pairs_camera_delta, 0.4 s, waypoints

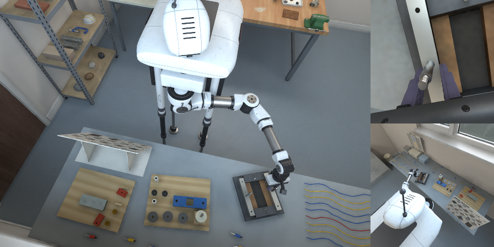R 473 350 1218, 2 66 75, -98 15 -11, 26. Base. Camera 1284, 3 -49 -87

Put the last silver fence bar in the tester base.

position x=-1 y=+4 z=+8 rotation rx=-0.1 ry=+0.0 rz=+0.0 grip=-26 | base forward=+0 left=+0 turn_left=+0.0
